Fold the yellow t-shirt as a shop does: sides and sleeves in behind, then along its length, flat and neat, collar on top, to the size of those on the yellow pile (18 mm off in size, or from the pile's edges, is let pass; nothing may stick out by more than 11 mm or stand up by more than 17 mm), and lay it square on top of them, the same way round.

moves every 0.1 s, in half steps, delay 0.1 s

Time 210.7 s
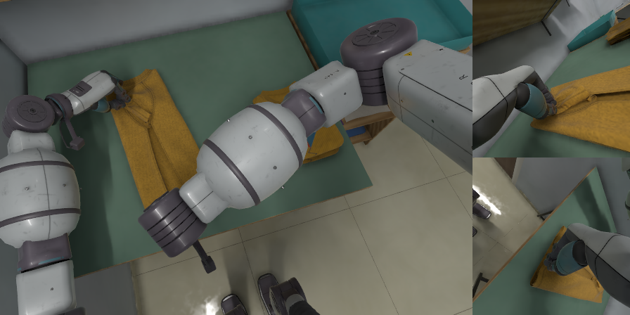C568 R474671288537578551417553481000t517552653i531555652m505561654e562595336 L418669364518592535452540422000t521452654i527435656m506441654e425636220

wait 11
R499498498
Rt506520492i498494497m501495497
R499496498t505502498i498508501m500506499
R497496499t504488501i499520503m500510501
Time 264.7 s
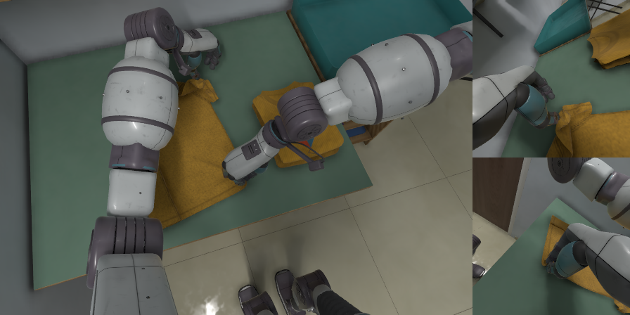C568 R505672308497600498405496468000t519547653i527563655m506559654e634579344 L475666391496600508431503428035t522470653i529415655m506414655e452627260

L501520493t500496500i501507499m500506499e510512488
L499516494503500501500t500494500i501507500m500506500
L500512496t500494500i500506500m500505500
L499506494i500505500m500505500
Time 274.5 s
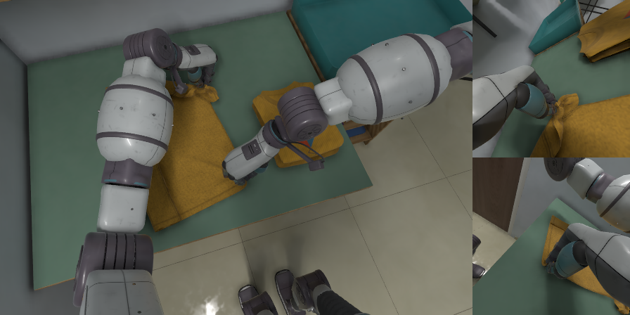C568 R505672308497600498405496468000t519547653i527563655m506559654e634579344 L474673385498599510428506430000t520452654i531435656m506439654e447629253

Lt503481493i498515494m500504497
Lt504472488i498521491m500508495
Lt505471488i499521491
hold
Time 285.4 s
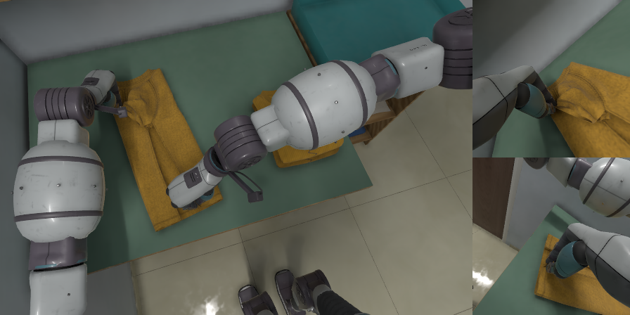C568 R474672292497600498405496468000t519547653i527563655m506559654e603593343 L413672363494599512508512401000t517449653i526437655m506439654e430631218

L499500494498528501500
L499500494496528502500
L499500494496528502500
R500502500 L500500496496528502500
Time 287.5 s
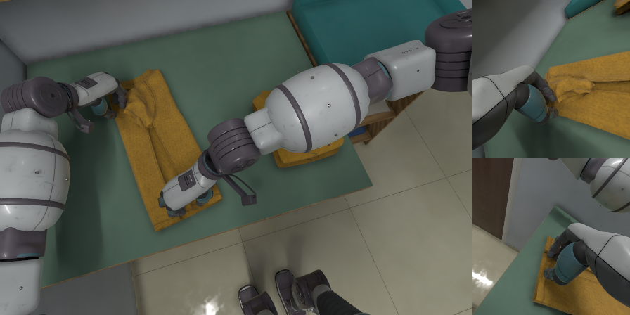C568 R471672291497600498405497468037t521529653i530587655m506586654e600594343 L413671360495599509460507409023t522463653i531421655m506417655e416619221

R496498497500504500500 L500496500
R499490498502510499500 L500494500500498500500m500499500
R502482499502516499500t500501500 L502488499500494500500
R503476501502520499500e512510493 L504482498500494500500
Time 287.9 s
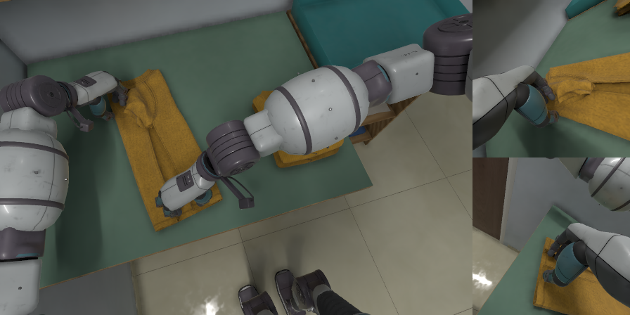C568 R471671290497600499404497473039t521528653i530587655m505587655e600596342 L413670360495599509461507408030t522467653i530417655m506417654e416619221

R504476500501520497500e511512492 L505480497500494500500
R508484502501520497500e514518488 L506480499500494500500
R510494502500522500500e518526483 L506482499500494500500
R512498505500524500500 L506484499501492497500
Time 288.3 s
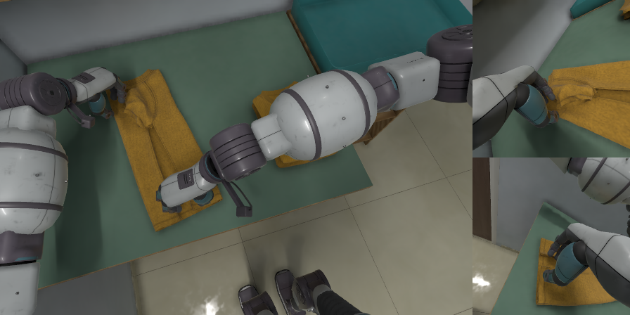C568 R472667291498600499400498491038t521529653i530587655m505587655e604600339 L414666359495599509466507406030t522467653i530417655m506417654e415619219

R516498505502524499500 L508482498501488497500
R520498508502524499500 L512484496499486498500
R524500507502522499500 L513486495499488498500
R528500510502522499500 L515488494499488498500
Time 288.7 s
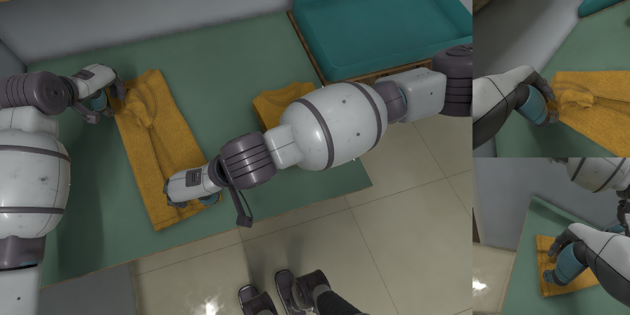C568 R476666292499600499400499507038t521529653i530587655m505587655e608605335 L416662359496600509474507404030t522467653i530417655m506417654e416620218

R528500510500522500500 L516488496500488500500
R530500509499520498500 L516488496500488500500
R530500509501518497500 L518488495499488498500
R528500510502518499500 L515490494499490498500
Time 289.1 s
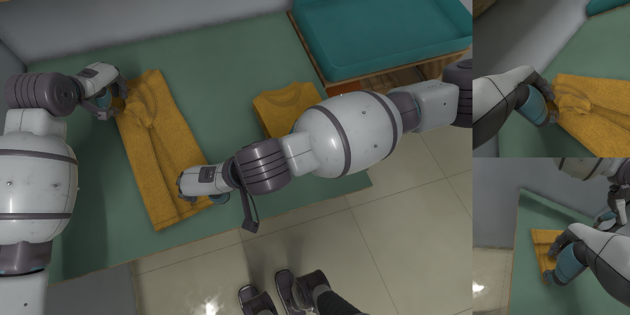C568 R483666294500600499403500523038t521529653i530587655m505587655e615609331 L419659358496600508483508402030t522467653i530417655m506417654e417621216

R525502509502516499500e524506490 L513494495500492500500
R516500505 L508494498500494500500
R504500503500502500500
L500502500
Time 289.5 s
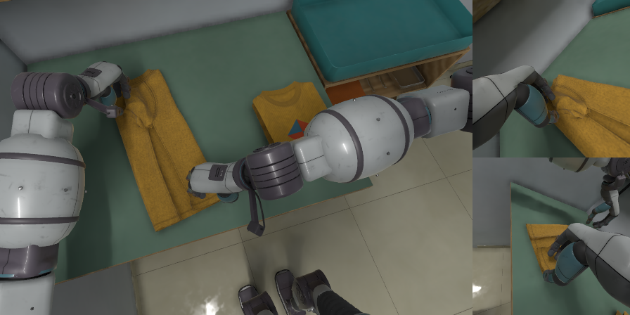C568 R487666296500600500405500531038t521529653i530587655m505587655e620610329 L422658357496600508489507401030t522467653i530417655m506417654e419623215

hold
L500500500
hold
L504502503
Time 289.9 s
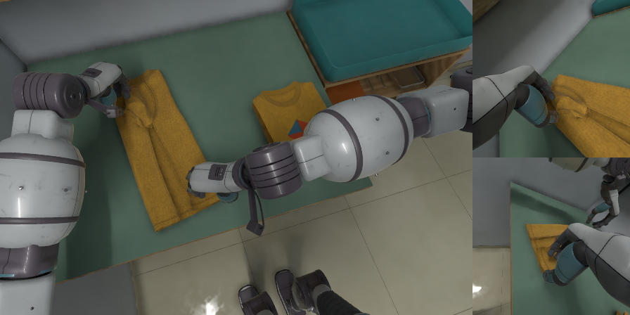C568 R487666296500600500405500531038t521529653i530587655m505587655e620610329 L422658357496600508489507401030t522467653i530417655m506417654e419623215

L510510506497500499500
R500500500 L515518510496498497500
L516520514496496497500
L518520513496496497500
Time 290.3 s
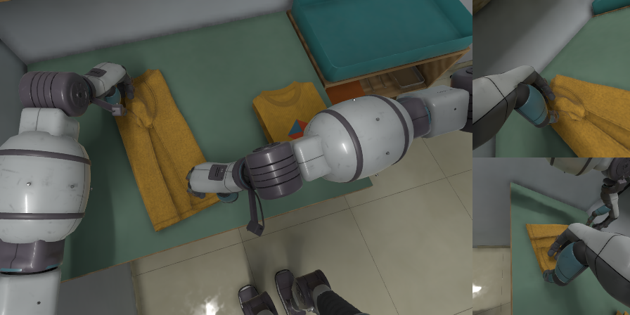C568 R487666296500600500405500531038t521529653i530587655m505587655e620610329 L424661358497600506490506401030t522467653i530417655m506417654e420624217

L516520509495496498500
L513520507495496498500
L507520505496496497500
L502520504
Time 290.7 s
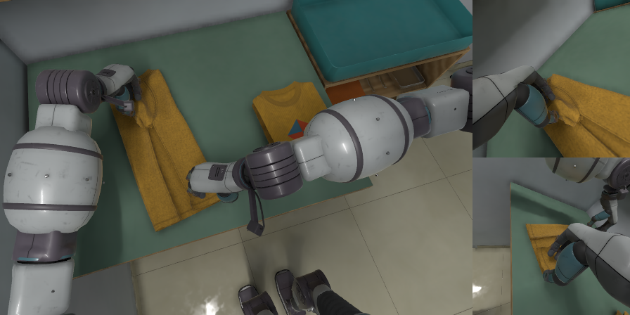C568 R487666296500600500405500531038t521529653i530587655m505587655e620610329 L427666360499600502494502400030t522467653i530417655m506417654e424626221

L501522502
L500520500
L502520499
L500516500
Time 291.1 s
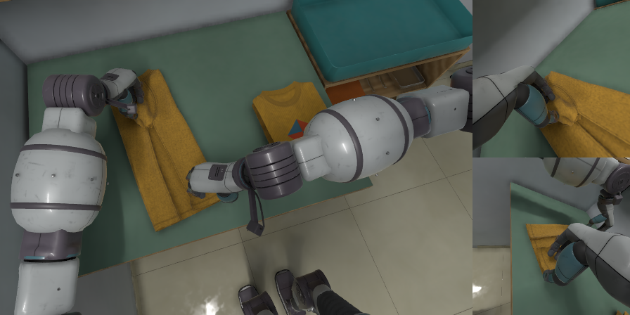C568 R487666296500600500405500531038t521529653i530587655m505587655e620610329 L427670360499600502494502400030t522467653i530417655m506417654e425627221

L500510500
L499504498
L497504495
L494502494
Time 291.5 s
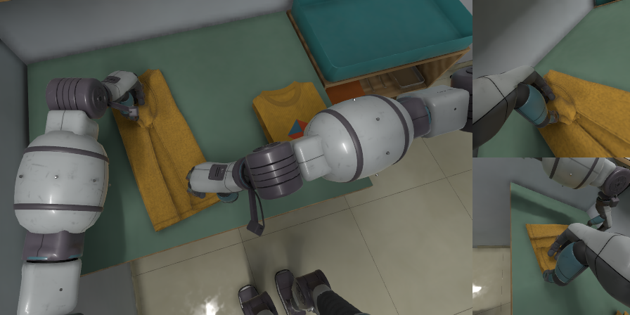C568 R487666296500600500405500531038t521529653i530587655m505587655e620610329 L427672360499600502494502400030t522467653i530417655m506416654e425627220

L494502494
L494502494
L494502494
L494500494m500501501
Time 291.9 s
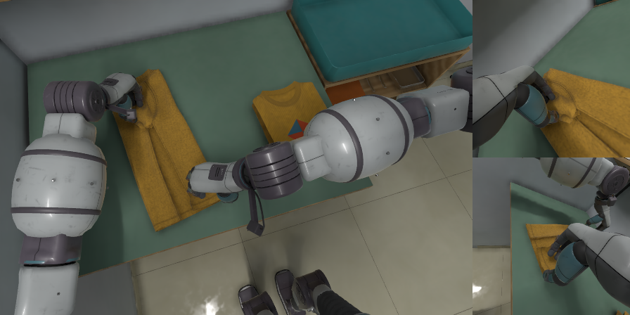C568 R487666296500600500405500531038t521529653i530587655m505587655e620610329 L426672359499600502494502400030t522467653i530417655m506416654e425627219

L498500496
Li499500500
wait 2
L500504500
L500506500m500500499
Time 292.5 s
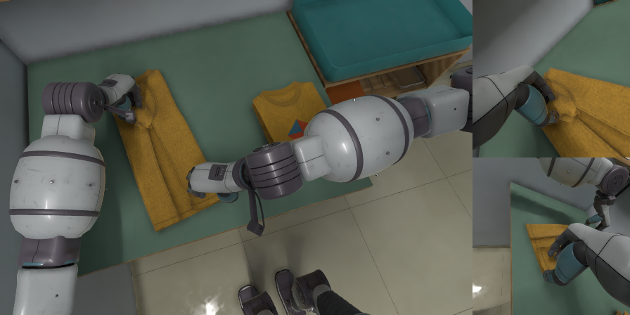C568 R487666296500600500405500531038t521529653i530587655m505587655e620610329 L426672358499600502494502400030t522467653i529417655m506417655e425627219

L500506500
Li501500500
L499496498
L499484498
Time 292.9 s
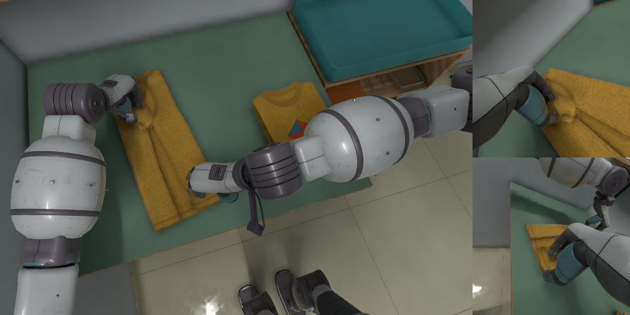C568 R487666296500600500405500531038t521529653i530587655m505587655e620610329 L426673358499600502494502400030t522467653i529417655m506417654e425627219

L498476496
L498470496
L499470494500496500500
L498474492500492500500
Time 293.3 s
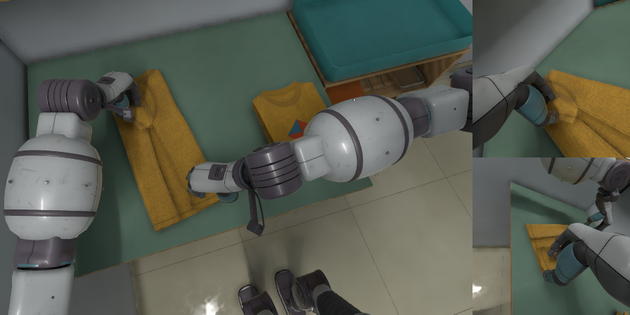C568 R487666296500600500405500531038t521529653i530587655m505587655e620610329 L425667358499600502494502400030t522467653i530417655m506417654e423626218

L497476486500490500500
L494476480500488500500
L491478475503488501500
L488480470503488501500
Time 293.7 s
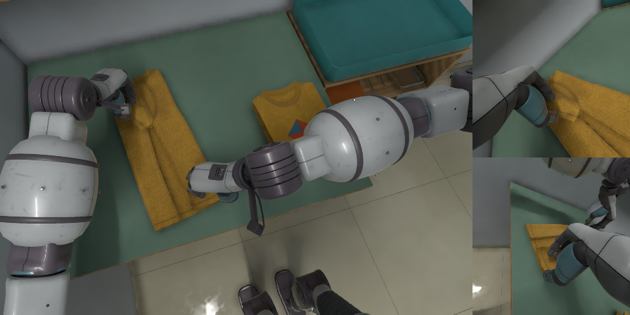C568 R487666296500600500405500531038t521529653i530587655m505587655e620610329 L424662354499600503503503400030t522467653i530417655m506417654e423626214

L487482466500488500500
L486484465500488500500
L486488465501488502500
L487494464501490502500
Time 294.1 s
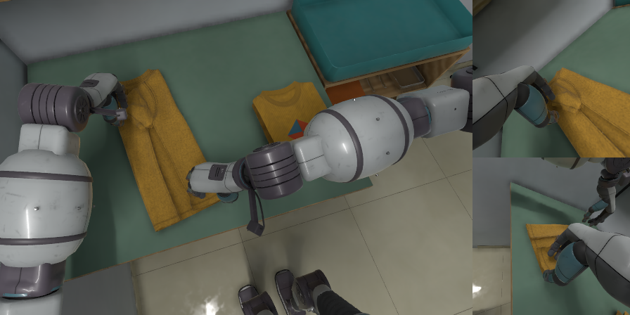C568 R487666296500600500405500531038t521529653i530587655m505587655e620610329 L421658347498600504512504401030t522467653i530417655m506417654e422626206

L488496468502492499500
L490496473502492499500
L493500483
hold
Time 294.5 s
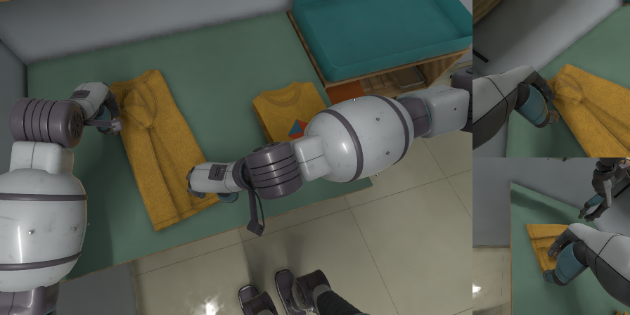C568 R487666296500600500405500531038t521529653i530587655m505587655e620610329 L419657340498600505518506402030t522467653i530417655m506417654e422626200

hold
hold
L500500500
hold
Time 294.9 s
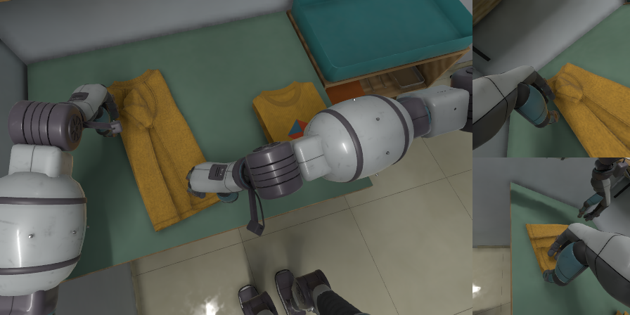C568 R487666296500600500405500531038t521529653i530587655m505587655e620610329 L419657340498600505518505402030t522467653i530417655m506417654e422626200

R499500503 B498500501
R497500506 B497499501
R498500508500502500500 B496499501
R496500509 B495498502
R495500512 B494498503
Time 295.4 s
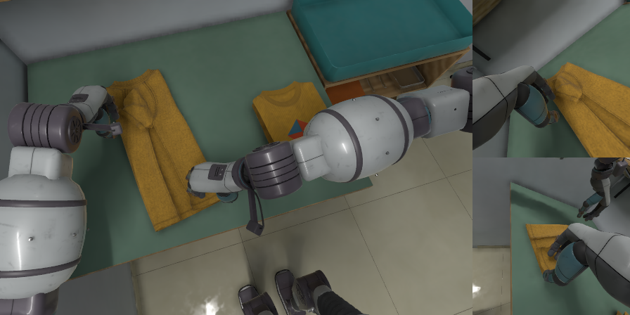C568 R487666296500600500405500532038t521529653i530587655m505587655e620610328 L419657339498600505518505402030t522467653i530417655m506417654e422626198

R494498514 B493498503
R492500515500502500500 B492498503
R492500515 B491497503
R492500518 B490497504
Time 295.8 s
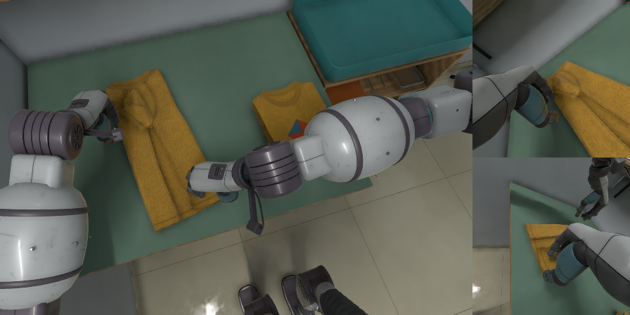C568 R487666296500600499405500532038t521529653i530587655m505587655e621609327 L420657335498600505519505402030t522467653i530417655m506417654e425626194

R492500523500502500500 B490497504
R492500523 B489496505
R488500524500502500500e493490508 B488496505
R489500526e491490509 B487496505
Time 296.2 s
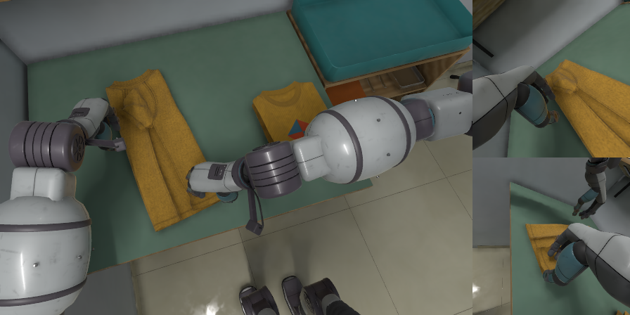C568 R487666296500600499405500531038t521529653i530587655m505587655e621607325 L422657329498600505521505402030t522467653i530417655m506417654e429626188

R489500526503502501500e493492508 B486496505
R487500527 B486495506
R486498530500504500500 B485495506
R487500532 B485495506
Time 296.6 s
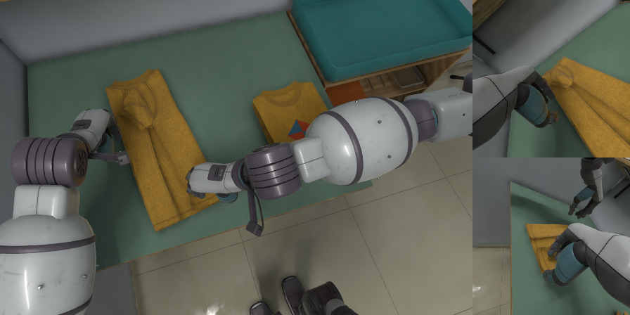C568 R486666296500600500405500531038t521529653i530587655m505587655e621606323 L424657322497600505522505403030t522467653i530417655m506417654e433626181

R489500531500502500500 B485495506
R487500532500502500500 B484495506
R486500533500502500500 B484495506
R486500533501502502500 B484495506
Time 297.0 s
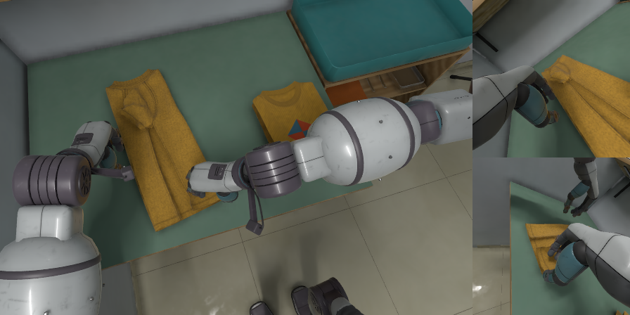C568 R487666296500600500405501531038t521529653i530587655m505587655e622604320 L426657314497600505524505403030t522467653i530417655m506417654e439626173

R486498533501504502500e490490507 B484495507
R486500533 B484495507
R485500531500502500500 B484495506
R486500530500502500500 B484495506
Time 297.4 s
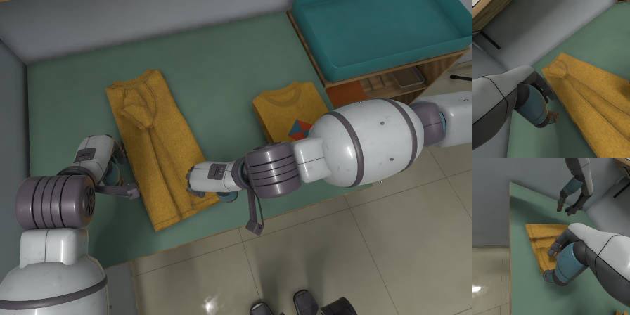C568 R487666296500600500405500531038t521529653i530587655m505587655e623603318 L429657307497600505526505404030t522467653i530417655m506417654e443626167

R487500532500502500500 B484495506
R487500532500502500500 B484495506
R486500530500504500500 B485495506
R487500527 B486495506
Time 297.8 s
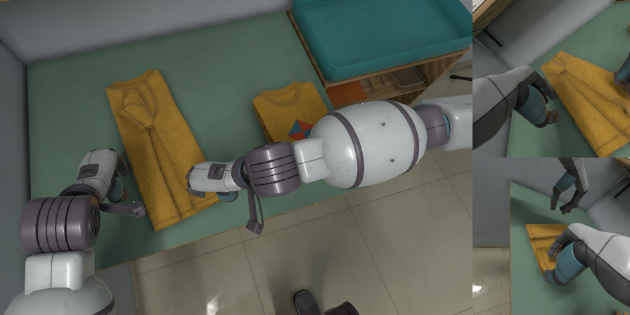C568 R487666296500600500405500531038t521529653i530587655m505587655e623601314 L432657298497600505528505404030t522467653i530417655m506417654e450626157

R488500529 B486496506
R487500527500502500500e490490507 B487496505
R488500524e490490507 B488496505
R490500524500502500500e493494504 B488496505
